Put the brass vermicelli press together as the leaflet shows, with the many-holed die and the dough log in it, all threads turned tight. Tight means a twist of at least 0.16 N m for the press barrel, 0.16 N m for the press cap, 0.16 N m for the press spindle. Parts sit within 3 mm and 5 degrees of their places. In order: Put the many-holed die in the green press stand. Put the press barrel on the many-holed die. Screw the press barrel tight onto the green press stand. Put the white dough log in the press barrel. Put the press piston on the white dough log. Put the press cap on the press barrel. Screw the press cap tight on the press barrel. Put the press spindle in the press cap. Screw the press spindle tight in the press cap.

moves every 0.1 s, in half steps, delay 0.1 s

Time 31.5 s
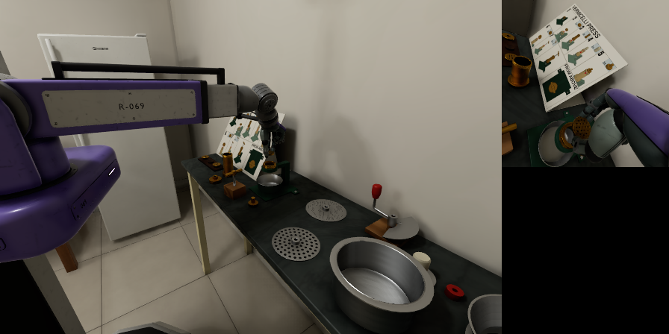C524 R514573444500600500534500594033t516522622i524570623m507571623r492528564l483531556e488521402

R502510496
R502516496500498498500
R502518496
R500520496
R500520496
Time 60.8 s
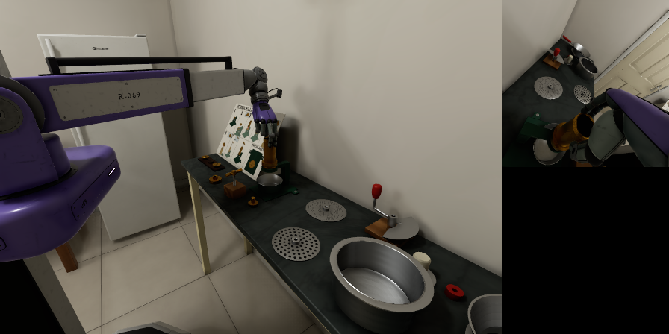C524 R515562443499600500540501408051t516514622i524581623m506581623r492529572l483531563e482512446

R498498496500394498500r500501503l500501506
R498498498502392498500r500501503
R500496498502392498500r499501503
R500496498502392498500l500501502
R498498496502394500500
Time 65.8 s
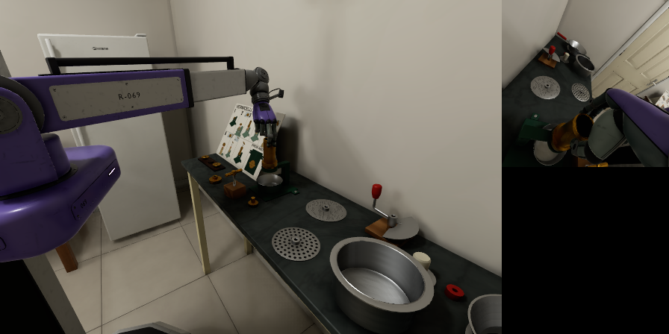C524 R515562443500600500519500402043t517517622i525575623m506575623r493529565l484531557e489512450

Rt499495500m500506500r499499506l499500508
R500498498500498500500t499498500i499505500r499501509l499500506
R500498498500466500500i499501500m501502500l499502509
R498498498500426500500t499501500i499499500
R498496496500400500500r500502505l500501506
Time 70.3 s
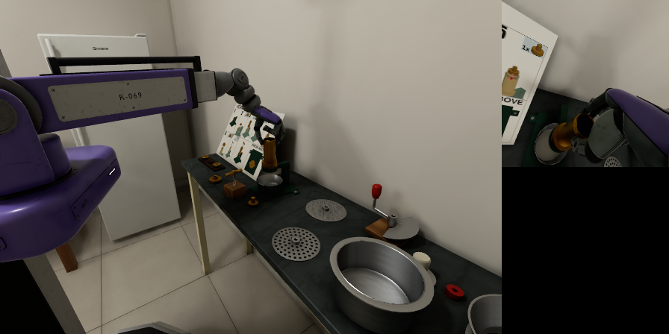C524 R515563443500600501600501490036t516522622i524572623m506573623r492529564l483531556e470512423

R498498496498608500500
R498498496496606500500t501530489i497480495m500481493
R496498496496606502500t501526492i498483497m500484495
R498498498498606502500t500511497i499493499m500494498
R498498498498602500500t499500500i500501500m499500500r499500500
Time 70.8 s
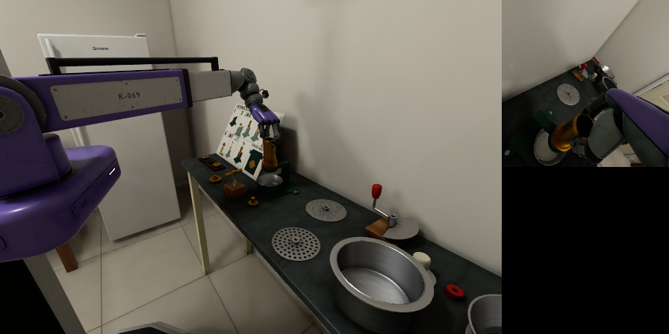C524 R515563443500600501541500409037t517520622i524572623m506572623r492529564l483531556e482512445

R498496498498570500500m500501500r499500500
R498496498500530502500t500500499i500501500m500501500r500501500
R498498496500506502500t501500500i500501500m500501500r500500499
Rt500499500i500502500m500502500r501500500l500500501
R500498498t500496500i499506500m500505500r500500503l500500502
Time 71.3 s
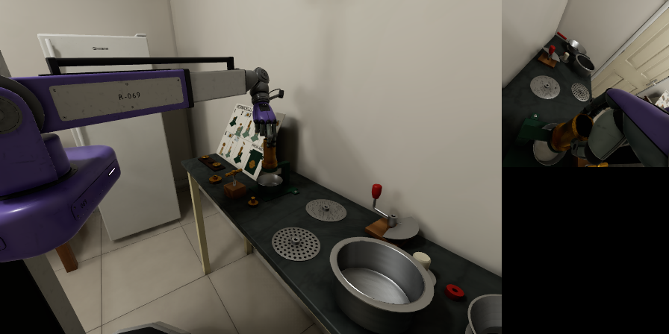C524 R514563443500600500519500402041t517518622i524575623m506574623r492529564l483531557e489512450

Rt499494500i499506500m500506500l500500508
Rt499496500r499501509l500500506
R500498498500474500500t499499500l500501509
R500498498502432500500t499501500m500501499r499501504l500500504
R498498496502404500500r500501503l500501502
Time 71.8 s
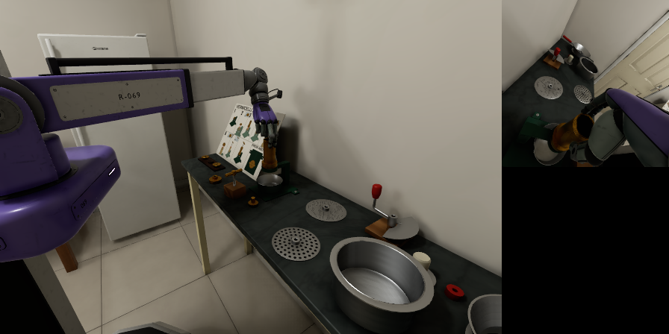C524 R515563443499600500548501412051t515514622i523580623m506580623r491530574l482531566e485512447

R496496496500394498500r500501503l500501502
R498496498500394498500
R498498498502394498500r500501503l500501505
R500498498502392498500l500500504
R498498498502392498500
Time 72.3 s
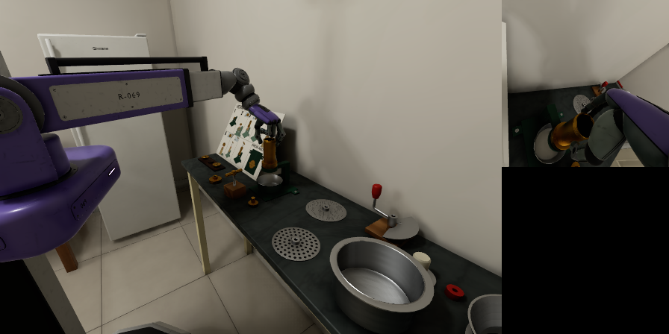C524 R515563443499600499598501479051t515514622i523580623m506581623r492531578l482532570e471512427

R500496496502394500500
R500496496502392500500
R500496496504394500500
R500498496504394500500
R502498498504394500500
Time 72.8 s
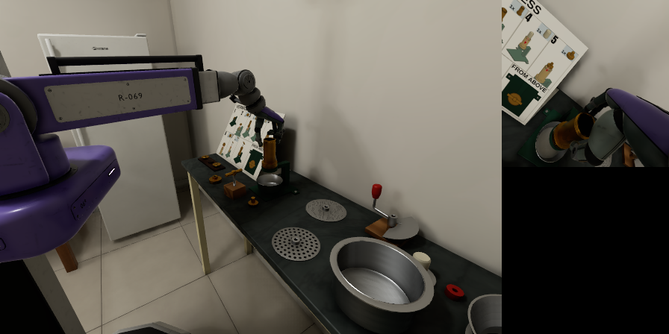C524 R514563443499600498567502574051t515514622i523580623m506581623r492531578l482532571e477512406

R502496498504392500500
R502496498504392500500
R500496498502392500500
R500498498502394502500
R500498498500392502500
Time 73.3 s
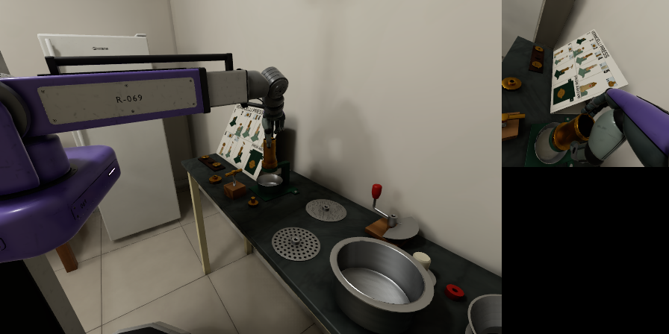C524 R514563443501600499488501599051t515514622i523580623m506581623r492531578l482532571e499512403

R502498498500392502500
R502496498500394502500i500503500
R500496498500394504500t500503500i500499500m500497500
R500496498500392502500t500507500i500495500m500493500
R500498498498420502500t500510500i500491500m500490500
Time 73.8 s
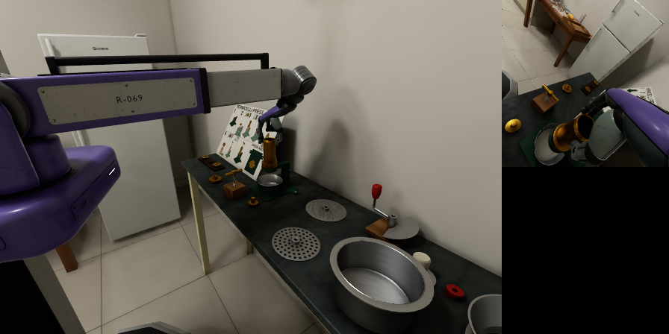C524 R515563443501600501408501540044t515518622i523578623m506576623r492531578l482532571e519512419

R500498498498462502500t500509500i500492500m500494500
Rt500496500i500493500m500496500
Rt500502499i500494499m500496499r500500499
R498498498500528500500t501517495i499488498m500489497r500499496l501500497
R500498498500568500500t503532489i498481496m500483494l502499496
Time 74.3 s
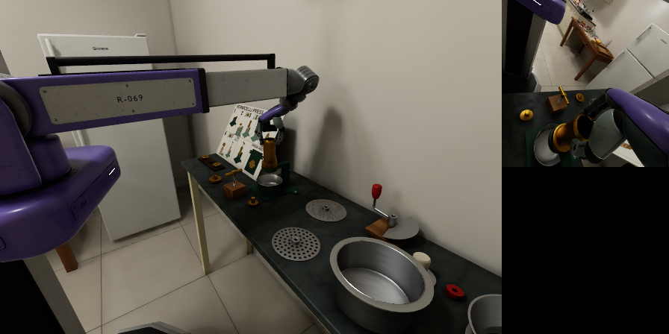C524 R515563443500600500408500539038t515519622i524572623m506572623r492531578l482532570e520512422

R500498496500596500500t503534487i498480495m500482493r500499496
R500498496500604500500t504536486i497477494m500479492r500499496l502499496
R500498496502606498500r500499496l501499496
R500498496502606498500r500499496
R500498496500606498500t505535486r500499496l501499496
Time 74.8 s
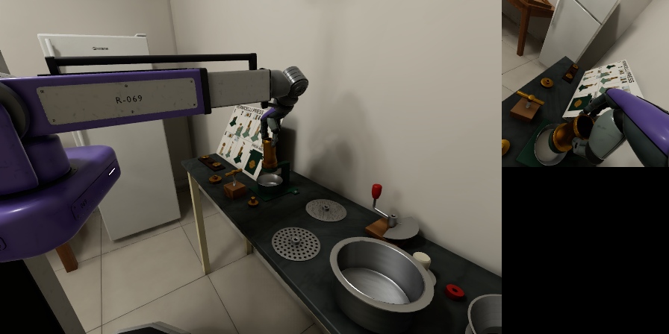C524 R515563444500600499483501598036t514521622i524571623m507572623r492529572l483530563e504513405

R500498496500606500500t505533487i497479495m499480493r500499496l501500496
R497498494502608498500t505532488r500499496
R497498494500606498500t505530489i497480495m499481493r500499496
R497498494500606498500t504529490m499481494r500499496l500500498
R498498496500606498500t504527491i497480496m499482494r500500496
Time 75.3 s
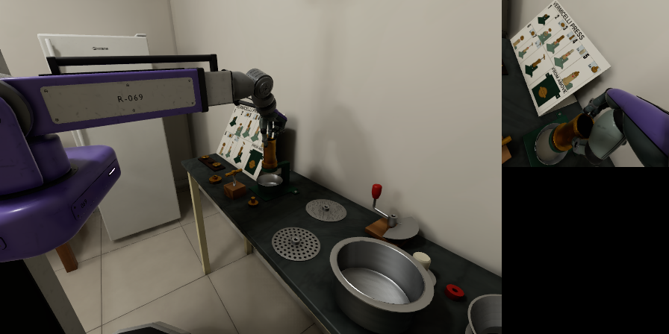C524 R515563443499600500563501577036t516521622i524572623m507572623r492528567l484530559e481513404

R496498496500606498500t502526492i497481496l500501499
R496498496498606498500t502525492m499483494l500501499
R496498496498606498500t502524493i497482496m499484495r500501497
R496498496498606498500t502522493m499485495
R496498496498608498500t501522493
